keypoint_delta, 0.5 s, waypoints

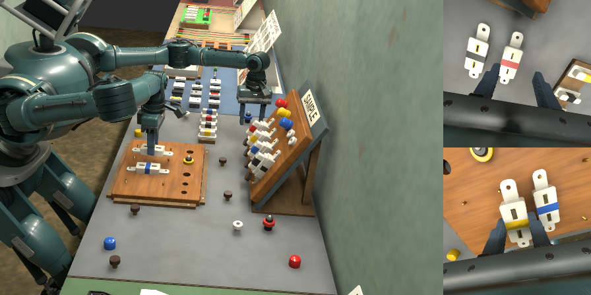R -146 721 1351, 0 100 0, -11 0 -99, 35. L 159 718 1583, 0 100 -1, -100 0 -9, 54. Base. Camera 1595, 4 46 89, 100 -8 0

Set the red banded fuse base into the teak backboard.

R493515513495499468506499537 L515514508501501507501500496 B500500500
